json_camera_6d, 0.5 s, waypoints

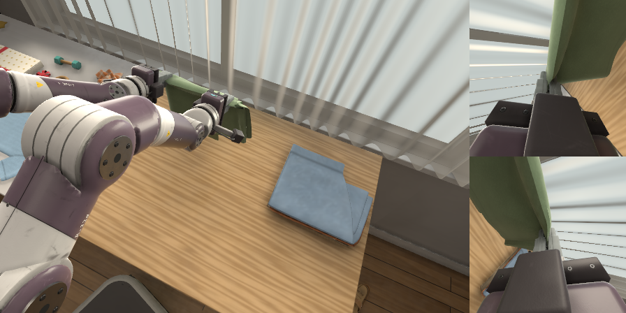R -20 -152 750, 37 -46 81, 22 -80 -55, 8. L -197 -227 790, 37 -45 81, -22 80 55, 8. Base. Camera 847, 5 -55 -83
{"right": {"position": [-0.020, -0.152, 0.750], "rotation": [-0.904, -0.380, 0.196, 0.217, -0.803, -0.555], "gripper": 0.008}, "left": {"position": [-0.197, -0.227, 0.790], "rotation": [0.903, 0.382, -0.196, -0.221, 0.805, 0.551], "gripper": 0.008}, "base": [0.000, 0.000, 0.000]}

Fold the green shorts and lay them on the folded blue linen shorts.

{"right": {"position": [-0.014, -0.153, 0.751], "rotation": [-0.905, -0.378, 0.196, 0.205, -0.790, -0.578], "gripper": 0.004}, "left": {"position": [-0.191, -0.228, 0.791], "rotation": [0.903, 0.381, -0.196, -0.218, 0.803, 0.555], "gripper": 0.005}, "base": [0.000, 0.000, 0.000]}
